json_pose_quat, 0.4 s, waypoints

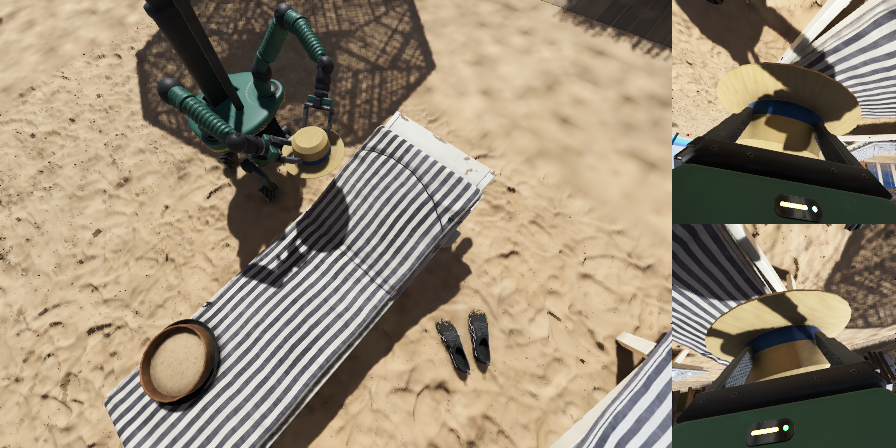R 583 -77 670, 28 68 -68, -93 38 -1, 103. L 584 63 670, 27 -68 -68, 93 37 0, 105. Base. Camera 1215 -441 1532, -28 23 -93, 76 65 -7
{"right": {"position": [0.583, -0.077, 0.670], "rotation": [0.335, -0.512, 0.759, 0.222], "gripper": 0.103}, "left": {"position": [0.584, 0.063, 0.670], "rotation": [0.334, 0.516, 0.756, -0.225], "gripper": 0.105}, "base": [0.000, 0.000, 0.000]}

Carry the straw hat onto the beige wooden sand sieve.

{"right": {"position": [0.581, -0.068, 0.669], "rotation": [0.334, -0.525, 0.748, 0.232], "gripper": 0.101}, "left": {"position": [0.582, 0.054, 0.670], "rotation": [0.334, 0.524, 0.748, -0.233], "gripper": 0.103}, "base": [-0.004, -0.016, 0.001]}
